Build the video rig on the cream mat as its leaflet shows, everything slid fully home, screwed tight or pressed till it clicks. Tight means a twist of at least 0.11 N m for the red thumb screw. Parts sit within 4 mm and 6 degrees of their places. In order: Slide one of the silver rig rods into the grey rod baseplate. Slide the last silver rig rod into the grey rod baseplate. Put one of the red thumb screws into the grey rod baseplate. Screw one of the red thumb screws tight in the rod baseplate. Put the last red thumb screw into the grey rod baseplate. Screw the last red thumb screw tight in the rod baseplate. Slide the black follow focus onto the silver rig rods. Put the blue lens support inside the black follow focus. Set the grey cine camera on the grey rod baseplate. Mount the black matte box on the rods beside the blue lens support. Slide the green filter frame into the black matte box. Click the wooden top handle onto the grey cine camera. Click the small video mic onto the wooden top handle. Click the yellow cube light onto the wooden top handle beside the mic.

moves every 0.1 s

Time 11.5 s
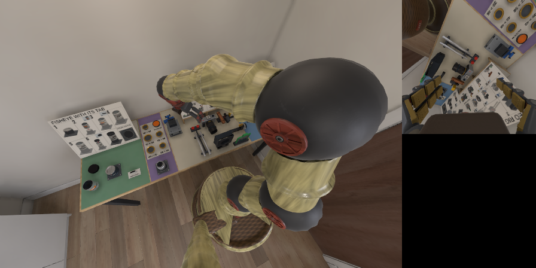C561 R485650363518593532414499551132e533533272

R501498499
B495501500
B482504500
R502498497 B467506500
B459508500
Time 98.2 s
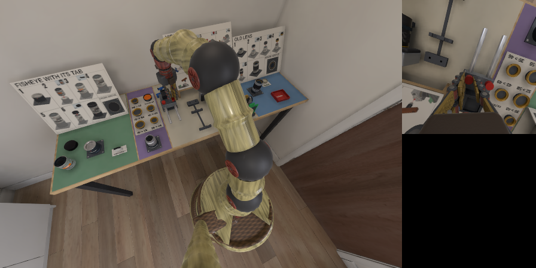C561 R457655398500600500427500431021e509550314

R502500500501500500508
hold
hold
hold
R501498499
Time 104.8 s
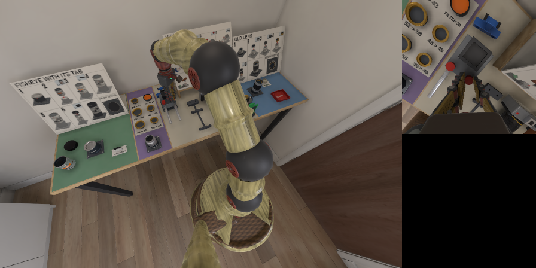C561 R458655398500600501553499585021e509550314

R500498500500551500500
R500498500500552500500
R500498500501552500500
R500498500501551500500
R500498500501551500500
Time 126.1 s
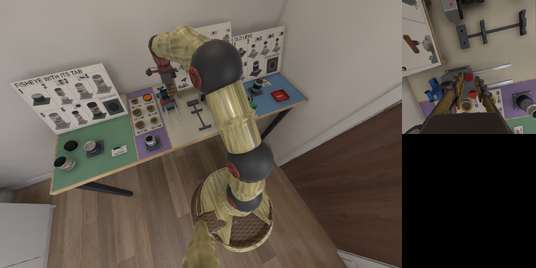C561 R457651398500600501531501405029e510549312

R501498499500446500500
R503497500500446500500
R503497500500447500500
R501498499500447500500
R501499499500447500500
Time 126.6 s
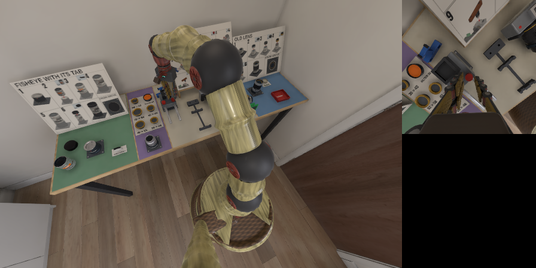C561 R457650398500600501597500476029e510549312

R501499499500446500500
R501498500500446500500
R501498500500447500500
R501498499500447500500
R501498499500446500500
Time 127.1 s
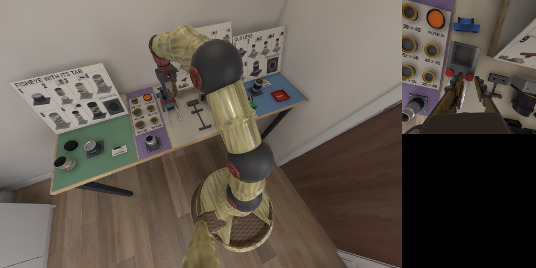C561 R458650398500600501571500570029e511549312

R501498499500446500500
R502498500500447500500
R502498500500447500500
R501498499500447500500
R501499499500446500500
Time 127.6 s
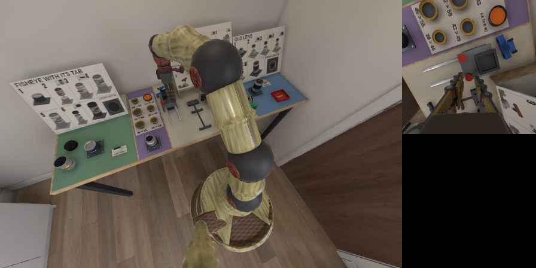C561 R458650398500600501479499598029e510549312

R501499499500446500500
R501498499500447500500
R501498499500447500500
R501498499500446500500
R501498499500446501500
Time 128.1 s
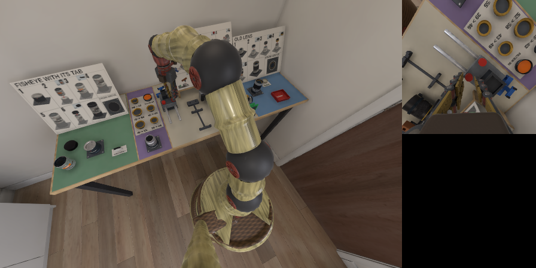C561 R457650398500600501406500533029e510549312

R502499500500449501500
R502505500500461500500
R501511499500474500500
R501513499500481500500
R501510499500483500500
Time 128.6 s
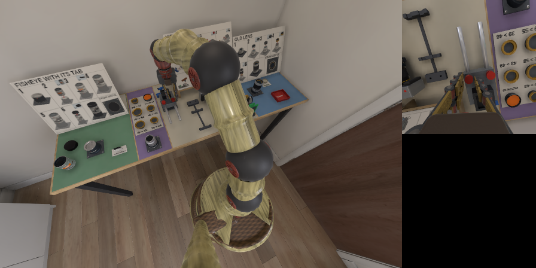C561 R458655398500600500403500477029e510550313

R501505499500489500500
hold
hold
R502498500501500501471
hold
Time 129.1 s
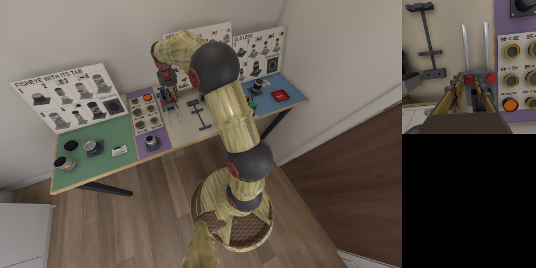C561 R458656398500600501405500467029e510550313

R501498499
hold
hold
hold
hold
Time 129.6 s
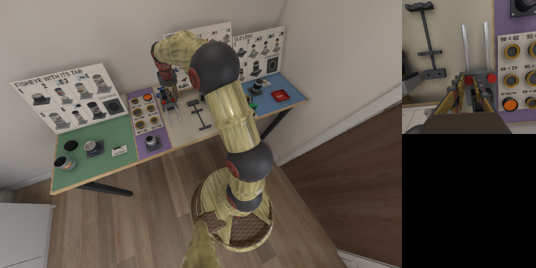C561 R457656398500600501405500468021e510550313

hold
hold
hold
R501498499500504500500
R501498499500521500500
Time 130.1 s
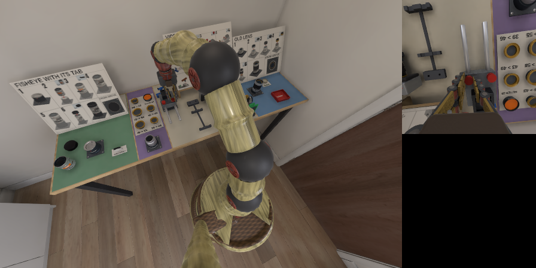C561 R457656398500600501404500474021e510550313

R501498499500539500500
R501498499500547500500
R501498499500549500500
R501498499500549500500
R501498499500549500500
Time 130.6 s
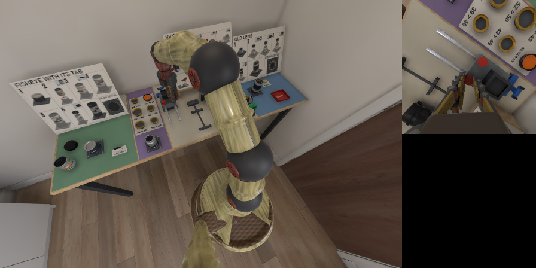C561 R458656398500600501414499551021e510550313

R501498499500549500500
R501498499500549500500
R501498499500549501500
R501498499500549501500
R501498499500549500500
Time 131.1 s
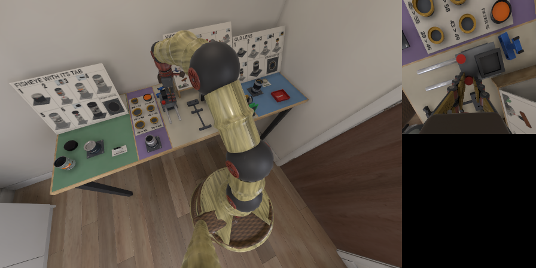C561 R458656398500600501498499600021e510550313

R501498499500549500500
R501498499500550501500
R501498499500547501500
R501498499500529500500
R501498499500511500500
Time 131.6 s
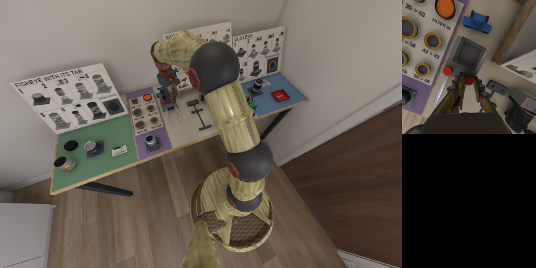C561 R458656398500600501563499577021e510550313

hold
hold
R501498499500500500510
R501498499500500500508
hold
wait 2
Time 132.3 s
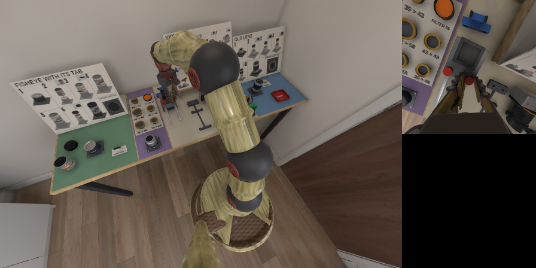C561 R458656398500600501564499577026e510550313

hold
hold
hold
R501486499
R502474499500500500509
R508466500500499501500
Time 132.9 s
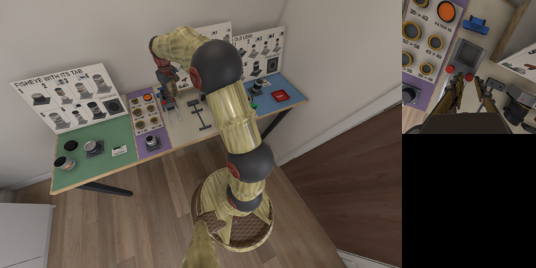C561 R458651398500600501564499577029e511549312

R517468501500496500500
R533478503500492500500
R547491504499489500500
R554497505499487500500
R555498505500486500500
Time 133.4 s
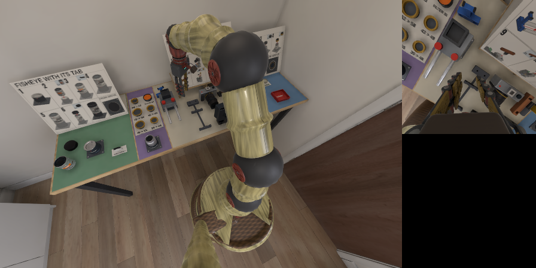C561 R476642400499600501551500586038e520544308

R555498504500487500500
R554498504500487499500
R554498505500486499500
R555498505500486499500
R555499504500487499500
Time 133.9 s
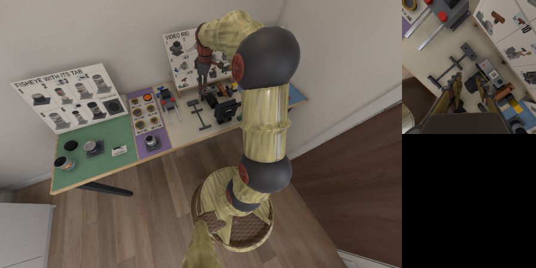C561 R508642403499600500525500597038e531541305

R555498504501487499500
R555498504501487499500
R554498505500487499500
R554498505500486499500
R554498505500486499500
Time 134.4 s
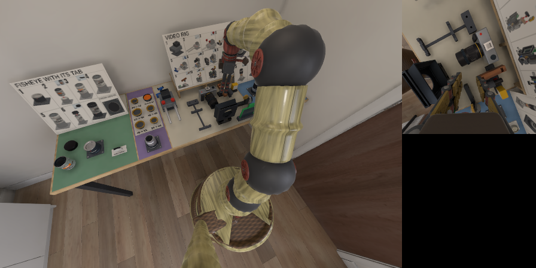C561 R538642406499600501499499600038e540540305

R554498504500487499500
R554498504500487499500
R554499505500487499500
R552499505501487499500
R547502504501488499500
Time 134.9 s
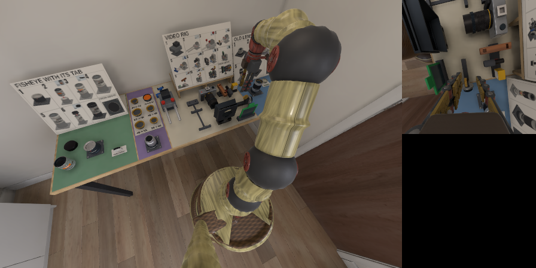C561 R567642408499600501474499597038e549542309

R540504503501490499500
R523510501500494499500
R507515500
R499510500
hold
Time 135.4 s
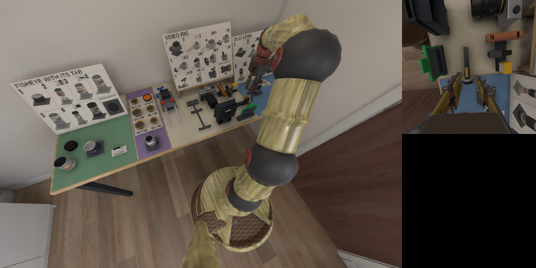C561 R575648409500600500467500594038e553545312

hold
hold
hold
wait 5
R499498498
R498498498
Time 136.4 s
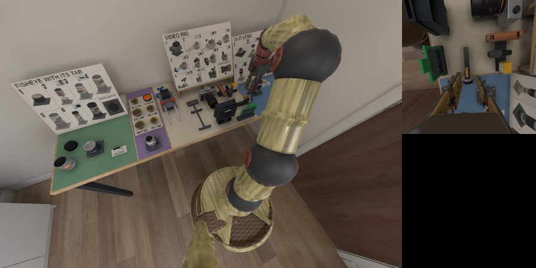C561 R575648409500600500467500595038e553545312

R498498498
hold
hold
R499508497
R498518496501499499500
R498524496
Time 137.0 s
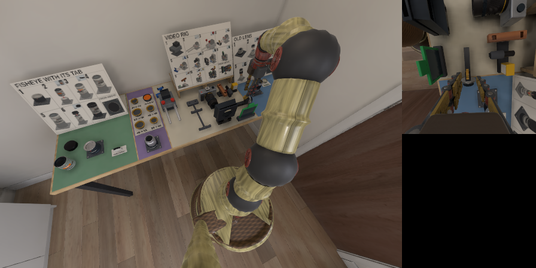C561 R575651409500600500467500594038e553545313

R499523498500499500500
R500521498
R500515499
R499506498
R499500498
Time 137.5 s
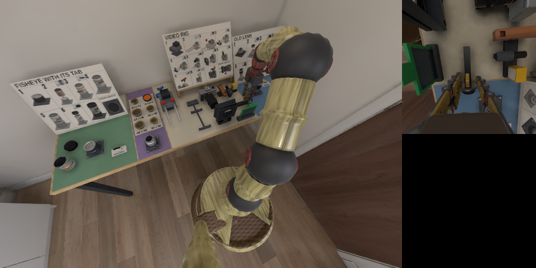C561 R574662408500600500466500594038e553548315

hold
R500499499501500500462
hold
R499498499
hold
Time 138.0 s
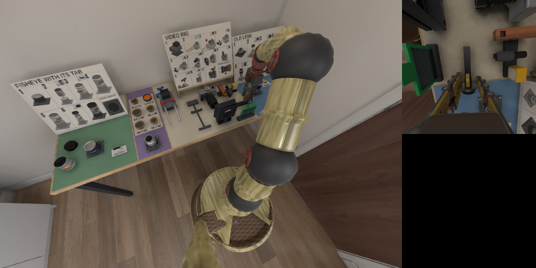C561 R575662408500600501466499594038e554548315

hold
hold
hold
hold
hold
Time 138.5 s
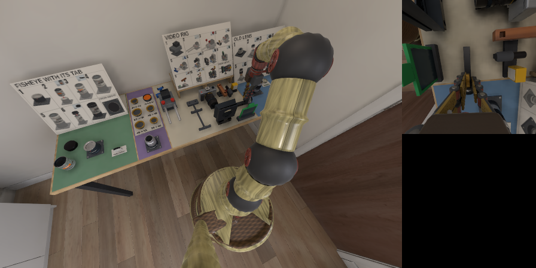C561 R574662408500600501466499594013e553548315

hold
hold
hold
hold
hold
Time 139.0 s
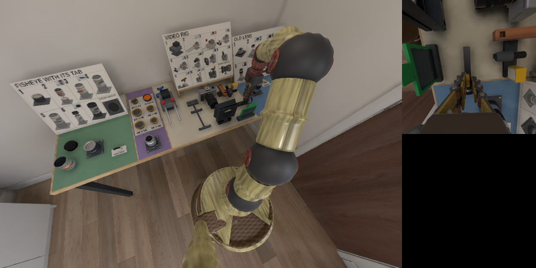C561 R574662408500600501466499594013e554548315

R499488498
R496477497
R487466493
R477461487
R471459484
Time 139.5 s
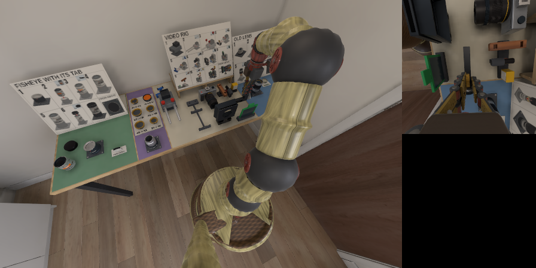C561 R567648405501600502466498594013e550543308

R468460483500499500500
R468460483
R468460483
R467461482
R465465481500499501500
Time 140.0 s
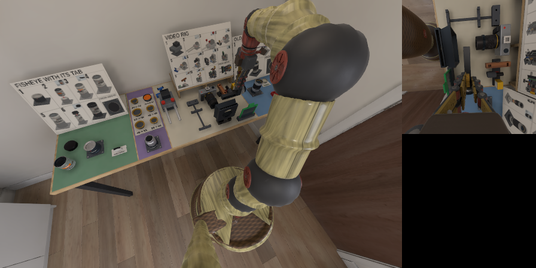C561 R550628396501600502465498594013e544535294

R461472479
R457480477
R454489476500499501500
R453496476
R454499475
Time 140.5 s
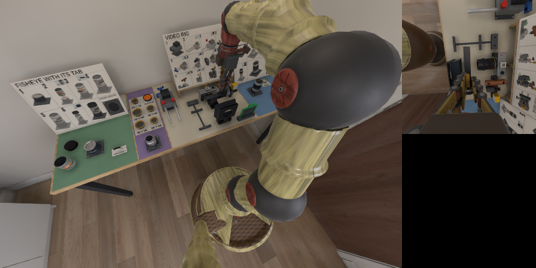C561 R529621385500600503464497593013e539532281

R454499475
R454502475500499501500
R455507476
R458516478
R461524480
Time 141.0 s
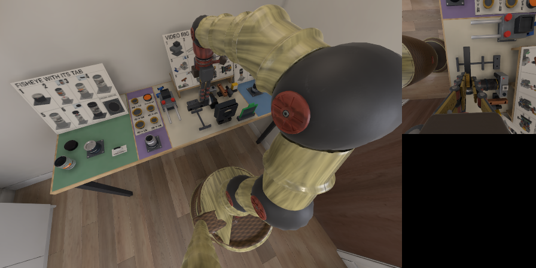C561 R502627372500600504463497593013e537531274

R465531481500499502500
R467534481
R468535482
R468535483
R470532484500499501500
